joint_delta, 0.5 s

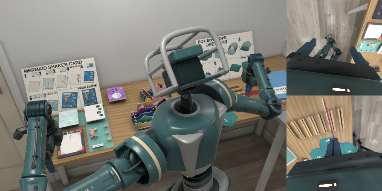R joints -56 44 86 95 66 -112 -104, 63 -671 118, -1 0 -100, -86 51 1, 2. L joints 129 84 -97 119 110 -115 88, 310 379 300, 1 0 -100, 75 -66 1, 110. Torso joints 406. Base. Camera -359 585 1005, 57 -56 -60, -72 -69 -4

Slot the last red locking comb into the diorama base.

R500500499498500501499499 L501499500501501500502500 B518538510
